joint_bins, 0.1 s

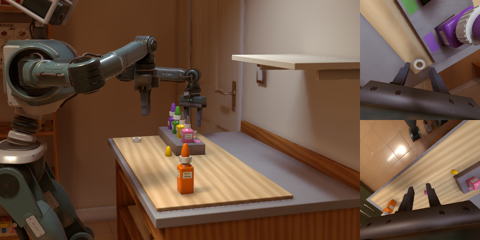R joints 92 57 -77 117 -82 102 -105, 397 -231 1066, 1 1 -100, 24 97 2, 31. L joints 80 30 -81 50 -99 88 -110, 613 284 924, 0 0 -100, -77 63 0, 50. Torso joints 416. Base. Camera 358 -1782 1320, 9 98 -18, 100 -10 0

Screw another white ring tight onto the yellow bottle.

124 135 128 132 125 125 123 71 127 126 128 125 128 127 127 117 128 128 128 128
